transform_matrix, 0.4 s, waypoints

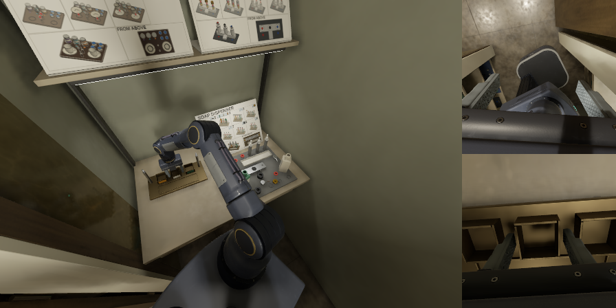R 619 -198 35, 0 0 -100, -35 -94 0, 67. L 169 386 390, 0 0 -100, 82 -57 0, 110. Base. Head -45 48. Camera 27 -55 779, 47 -47 -75, -71 -70 0
right matrix: 0.938 -0.345 -0.004 0.619 -0.345 -0.938 0.004 -0.198 -0.005 -0.003 -1.000 0.035; gripper: 0.067
left matrix: 0.570 0.822 0.000 0.169 0.822 -0.570 -0.003 0.386 -0.003 0.002 -1.000 0.390; gripper: 0.110
base: 0.000 0.000 0.000
head: -0.793 0.843

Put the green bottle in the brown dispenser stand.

right matrix: 0.940 -0.341 -0.004 0.615 -0.341 -0.940 0.004 -0.200 -0.006 -0.003 -1.000 0.061
